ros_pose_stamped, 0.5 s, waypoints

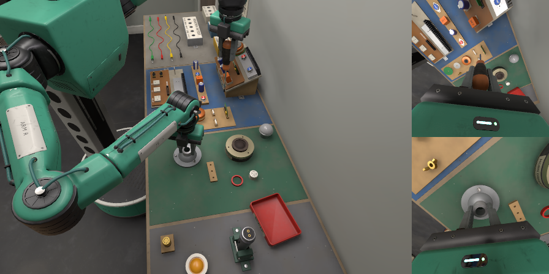R 504 -161 839, 0 -1 -100, 100 10 0, 32. L 563 85 1075, 0 1 -100, 97 -24 0, 29. Base. Camera 709 -579 1497, -19 59 -78, 95 32 0
right_pose: {position: {x: 0.5037, y: -0.1606, z: 0.8390}, orientation: {x: 0.672, y: 0.740, z: -0.004, w: 0.005}}
right_gripper: {position: 0.0317}
left_pose: {position: {x: 0.5627, y: 0.0853, z: 1.0747}, orientation: {x: -0.789, y: -0.615, z: -0.003, w: 0.003}}
left_gripper: {position: 0.0288}
base: {forward: 0.0000, left: 0.0000, turn_left: 0.000}

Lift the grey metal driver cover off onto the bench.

right_pose: {position: {x: 0.5035, y: -0.1606, z: 0.8420}, orientation: {x: 0.672, y: 0.740, z: -0.005, w: 0.004}}
right_gripper: {position: 0.0517}
left_pose: {position: {x: 0.5628, y: 0.0858, z: 1.0747}, orientation: {x: -0.789, y: -0.615, z: -0.003, w: 0.002}}
left_gripper: {position: 0.0000}
